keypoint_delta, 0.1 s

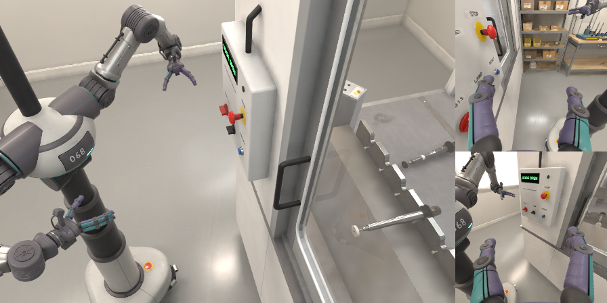R -309 735 476, 54 18 82, 84 -10 -53, 83, tips 0 -50 96, 8 49 97, -8 49 97. L -169 805 990, 22 25 -94, -97 9 -21, 83, tips 0 50 96, 8 -49 97, -8 -49 97. Camera 2036, -1 75 66, 100 2 0

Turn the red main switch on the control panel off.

R498501498499499501499500501 L505501487518526510499524513t500492500i500508500m500508500
